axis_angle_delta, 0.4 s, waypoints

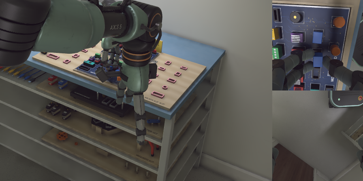R 328 -369 1069, 0 0 -100, 0 100 0, 126, tips 0 -75 146, 12 74 147, -12 74 147. L 416 252 842, 2 2 -100, -70 -71 -3, 11, tips 0 15 145, 12 -13 146, -12 -12 147. Base. Camera 127 -1007 1584, 26 79 -55, 96 -27 6

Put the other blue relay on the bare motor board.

right position: 0.0 0.0 0.0; rotation: -0.15 0.98 -0.11 0.1
left position: 0.0 0.0 -0.2; rotation: -0.48 -0.87 0.12 0.1; gripper: 0.0; thumb: 0.0 -1.1 -0.4; index: 0.0 0.8 -0.3; middle: 0.0 0.9 -0.4
base: 0.0 0.0 0.0
